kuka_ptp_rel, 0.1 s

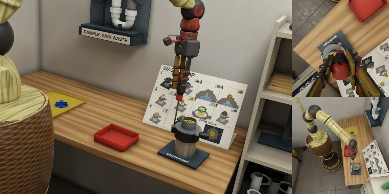R joints 47 20 29 76 0 54 -3, 471 -464 296, 0 1 -100, 69 72 0, 30. Torso joints 309. Base. Camera -635 -738 666, 88 32 -36, 38 -92 11

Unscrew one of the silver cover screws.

PTP_REL {A1 -0.13, A2 0.16, A3 -0.10, A4 -0.15, A5 -0.57, A6 0.07, A7 12.86}
GRIP(21.0)
